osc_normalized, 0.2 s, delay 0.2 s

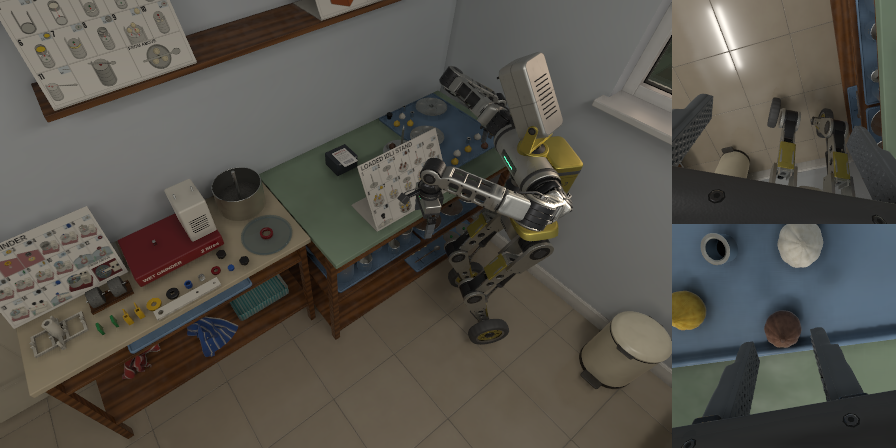R -67 -493 863, 0 0 -100, -84 -54 0, 43. L 490 231 1166, 0 0 -100, 0 -100 0, 110. Base. Camera 839 1038 2154, -6 -64 -76, -99 12 -3

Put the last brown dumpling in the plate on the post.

[0.000, 0.009, -0.100, 0.000, 0.000, 0.000, 0.21, 0.000, 0.000, 0.000, 0.000, 0.000, 0.000, -1.00, 0.000, 0.000, 0.000]
